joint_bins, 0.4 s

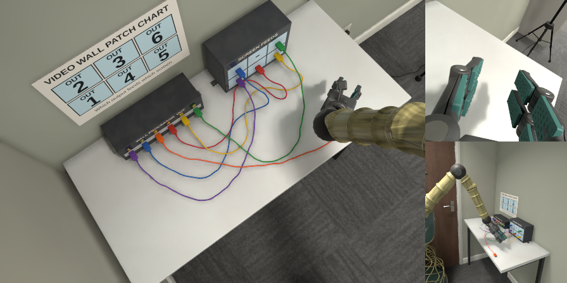R joints 143 11 -7 116 70 47 151, 733 -514 113, 38 -74 -56, -90 -44 -3, 46. Torso joints 527. Base. Camera 478 51 1185, 31 -11 -94, -54 -84 -8

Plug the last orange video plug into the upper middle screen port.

122 127 126 127 179 147 130 105 128 128 128 128
